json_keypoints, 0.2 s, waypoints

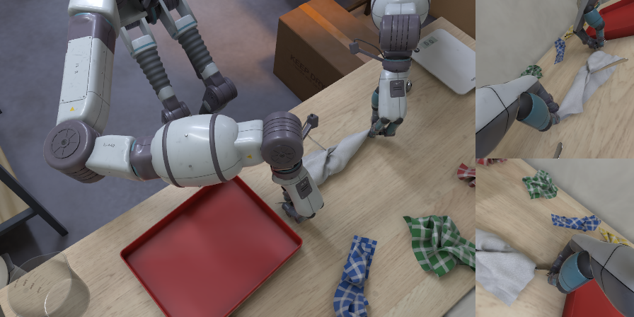R 809 -126 877, -31 -1 -95, 95 4 -31, 0, tips 25 48 152, 29 66 155, 6 61 153. L 780 185 888, 0 0 -100, -87 49 0, 0, tips 22 -54 152, 32 -68 157, 7 -54 151. Base. Camera 1069 -467 1790, -41 29 -87, 58 82 0
{"right": {"points": [846.1, -125.2, 990.7, 799.5, -126.7, 879.7, 818.5, -125.9, 873.5], "thumb": [24.8, 48.2, 152.5], "index": [28.7, 66.1, 154.8], "middle": [5.7, 61.2, 153.0]}, "left": {"points": [779.9, 185.0, 1008.3, 771.5, 189.7, 888.3, 788.9, 179.9, 888.4], "thumb": [22.1, -54.0, 152.3], "index": [31.5, -67.9, 156.5], "middle": [7.1, -53.7, 150.8]}, "base": [0.0, 0.0, 0.000]}

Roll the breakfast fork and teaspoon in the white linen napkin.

{"right": {"points": [846.5, -127.9, 990.8, 799.8, -129.5, 879.8, 818.8, -128.7, 873.6], "thumb": [27.9, 77.6, 139.8], "index": [28.8, 38.9, 141.3], "middle": [6.4, 59.4, 152.1]}, "left": {"points": [780.1, 190.9, 1009.2, 771.6, 196.0, 889.2, 789.0, 186.2, 889.2], "thumb": [25.3, -83.7, 138.0], "index": [28.0, -37.9, 143.3], "middle": [7.0, -49.7, 148.2]}}
